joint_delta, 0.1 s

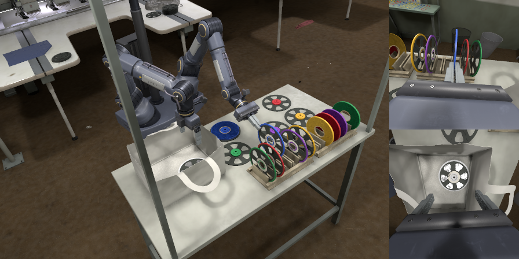R joints -13 28 -2 84 -19 73 -68, 501 -175 207, 0 0 -100, 100 -6 0, 103. L joints -24 42 -20 109 2 -34 -7, 639 110 149, 91 -16 -38, -16 -99 2, 2. Torso joints 521. Base. Camera 1311 -748 1051, -62 46 -63, 66 74 -11

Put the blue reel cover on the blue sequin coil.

R500501500499500500500500 L542437541569452512551498 B500500500
